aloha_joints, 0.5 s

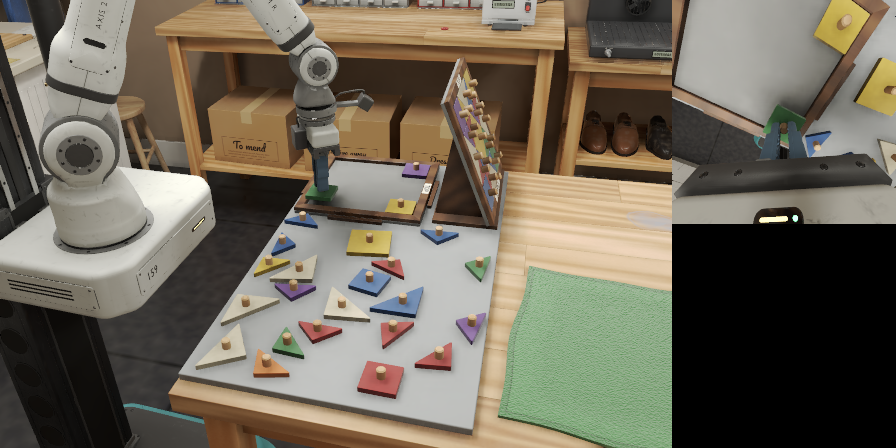R joints -35 18 130 0 32 1, 376 223 959, 0 0 -100, 57 -82 0, 11. Torso joints 538. Base. Camera 752 -755 1504, -29 80 -52, 95 31 -5
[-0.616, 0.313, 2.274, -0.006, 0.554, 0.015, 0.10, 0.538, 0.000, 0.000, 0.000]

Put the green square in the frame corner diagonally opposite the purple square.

[-0.611, 0.328, 2.274, -0.006, 0.539, 0.002, 0.00, 0.538, 0.000, 0.000, 0.000]
